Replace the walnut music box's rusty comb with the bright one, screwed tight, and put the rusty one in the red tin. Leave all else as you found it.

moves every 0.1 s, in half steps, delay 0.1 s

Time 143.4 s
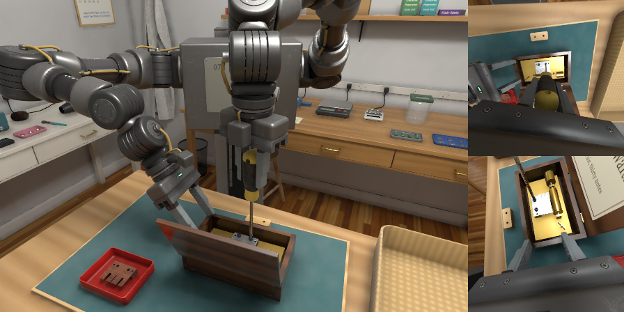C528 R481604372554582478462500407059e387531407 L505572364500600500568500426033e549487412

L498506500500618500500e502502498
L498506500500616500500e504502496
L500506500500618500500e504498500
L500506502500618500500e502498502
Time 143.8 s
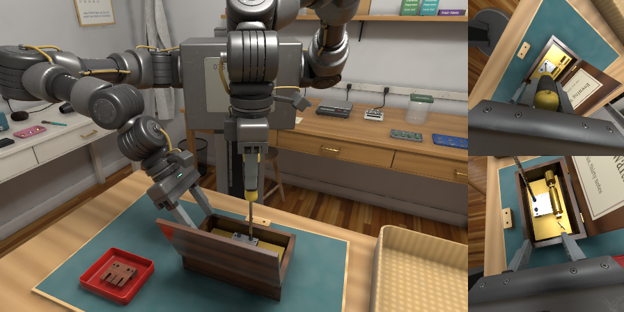C528 R481604372554582478462500407059e387531407 L505572365500600500490500401033e549486413

L500506502500610500500e504500500
L500506500500570500500
hold
hold
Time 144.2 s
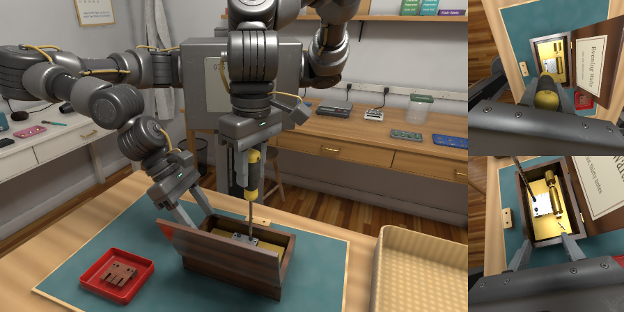C528 R481604372554582478462500407059e387531407 L505572366500600499429500430033e549486413

L500506498500500500500
hold
L500498496
L500484496500500500500
L500476496500474500500
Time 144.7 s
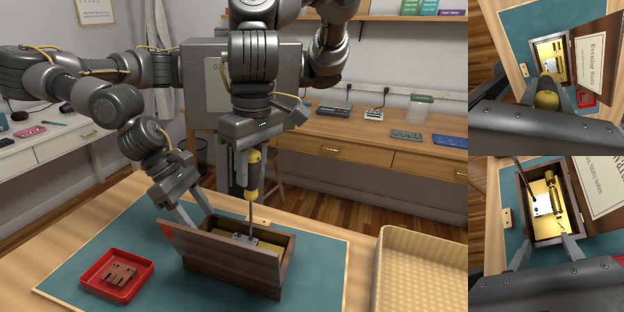C528 R481604372554582478462500407059e387531407 L505572366500600500425500434033e549485413

L500484496500428500500
L500496496500394500500
L500502494500382500500
L502502494500378500500
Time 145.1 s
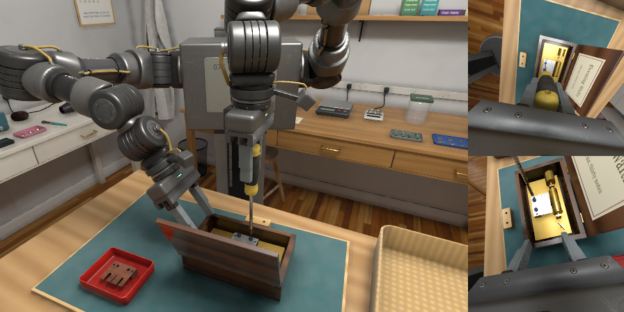C528 R481604372554582478462500407059e387531407 L505568365500600499471500404033e550486413

L502500496500380500500
L502500496500380500500
L504502496500378500500e504508494
L504502498500378500500e504498502
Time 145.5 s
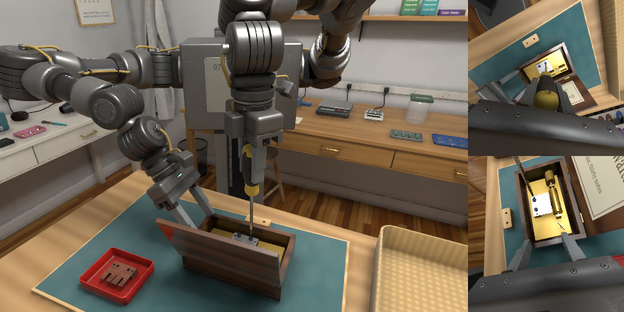C528 R481604372553582478462500407059e387531407 L505569364500600500555500417033e551492408

L504500500500380500500e504500500
L502500500500380500500e506502498
L504502498500378500500e504498500
L504502500500380500500e504496502
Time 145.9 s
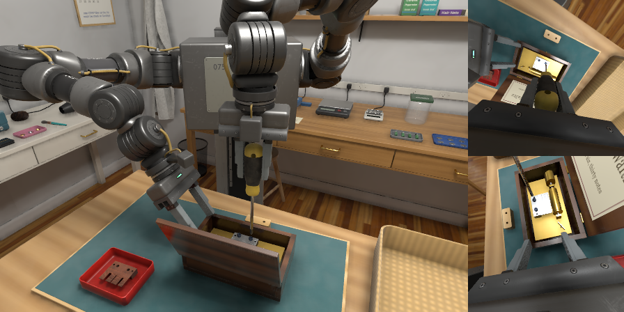C528 R481604372553582478462500407059e387531407 L506569364500600500598500479033e552492408

L504502500500380500500e506500500
L502502502498378500500e506500500
L502502502500378500500e504500500
L500502502500380500500e502498502
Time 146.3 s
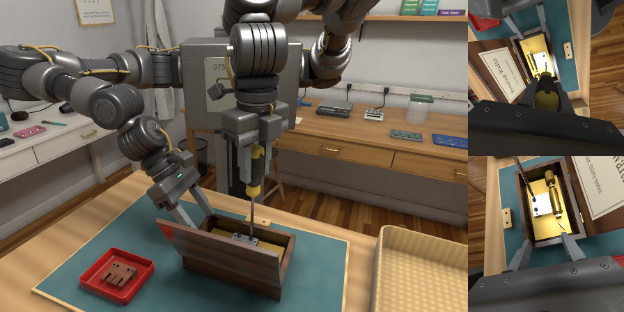C528 R481604372553582478462500407059e387531407 L507569365500600500571500570033e553492408

L500502502500380500500e502498500
L500502504500378500500e502498500
L498502502500378500500e502502500
L498502502500380500500e500502500
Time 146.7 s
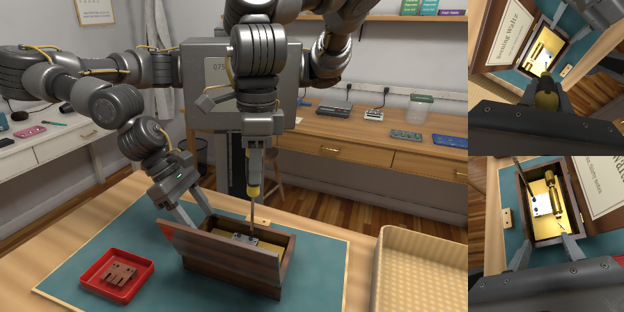C528 R481604372554582478462500407059e387531407 L507570365500600500492500600033e553491408

L496502502500378500500e500500500
L498506500500406502500
L498516500500450502500e504508494
L502518498500512500500
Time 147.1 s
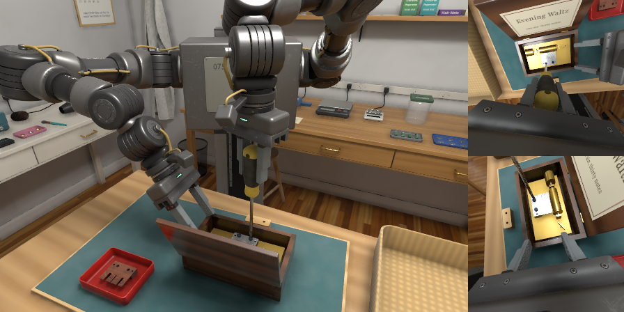C528 R481604372554582478462500407059e387531407 L506570366500600500427500568033e554492407

L502508498500572500500
L502504496500608500500
L502504496500620498500
L502504496500622498500
